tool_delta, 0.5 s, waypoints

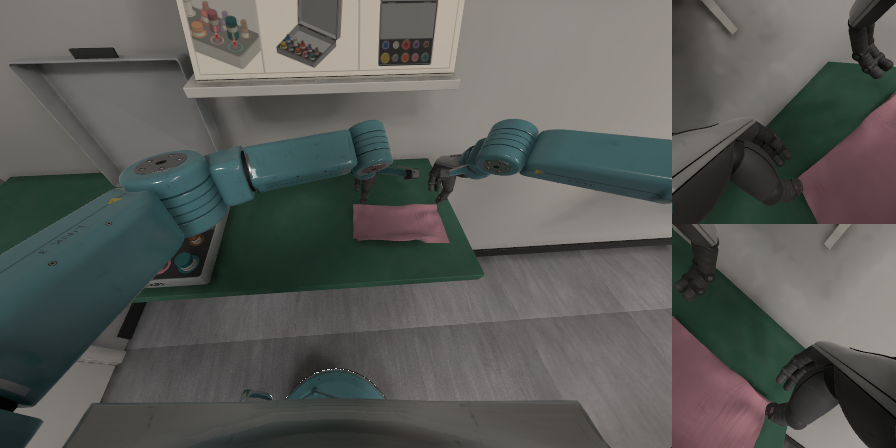R 262 424 408, 0 100 -6, 0 6 100, 29, tips 15 25 124, 21 69 126, 4 69 125. L 67 422 406, 0 100 -5, 0 -5 -100, 30, tips 15 -25 124, 21 -69 125, 4 -70 125. Base. Camera 489, 0 81 59, 100 0 0

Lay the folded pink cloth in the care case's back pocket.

R501508549500500500501t500500500i500500500m500500500 L500490550500500500499t500500500i500500500m500501499 B500500500
